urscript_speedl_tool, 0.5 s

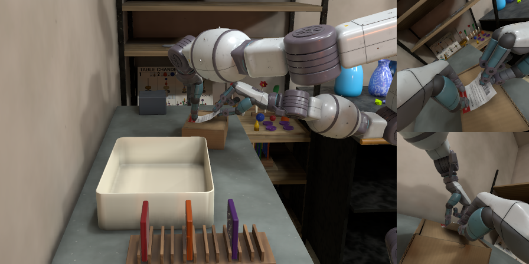R 72 401 1443, -79 58 17, -51 -79 33, 0, tips 22 48 152, 27 64 155, 9 56 78. L -11 416 1453, 1 100 2, -2 2 -100, 9, tips 22 -37 153, 23 -78 155, 9 -54 93. Base. Camera 504, 0 32 95, 100 -1 0

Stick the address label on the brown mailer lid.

speedl(in_tool([0.000, 0.000, 0.000, 0.00, 0.00, 0.00]), a=5) # right
rq_move(254) # right
set_thumb([-0.002, -0.020, 0.002]) # right
set_index([-0.001, 0.023, 0.002]) # right
set_middle([0.000, -0.001, 0.004]) # right
speedl(in_tool([0.000, 0.000, 0.000, 0.00, 0.00, 0.00]), a=5) # left
rq_move(240) # left
set_thumb([-0.003, -0.003, 0.000]) # left
set_index([0.000, 0.000, 0.000]) # left
set_middle([0.000, 0.000, 0.000]) # left
set_base([0.000, 0.000, 0.000])
